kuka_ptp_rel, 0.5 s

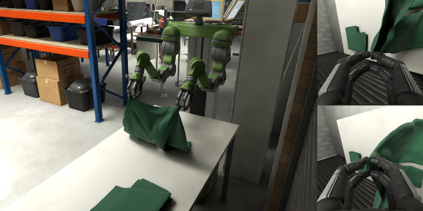R joints -6 13 63 58 137 124 -40, 676 -132 1119, 56 7 -82, -82 -3 -56, 0, tips 19 -8 144, 18 5 143, -18 4 142, -18 -5 142. L joints 1 9 68 57 48 -124 41, 669 188 1119, 56 -8 -82, -83 3 -56, 0, tips 19 9 144, 18 -6 143, -18 -5 142, -18 4 142. Torso joints 724. Base. Camera 1835 730 1702, -79 -46 -41, -51 86 1

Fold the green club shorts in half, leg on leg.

R: PTP_REL {A1 -0.03, A2 0.18, A3 -0.02, A4 0.04, A5 -0.21, A6 0.32, A7 -0.17}
L: PTP_REL {A1 0.02, A2 0.02, A3 0.19, A4 -0.13, A5 0.10, A6 -0.14, A7 0.07}
SET_torso({t1 13.5})
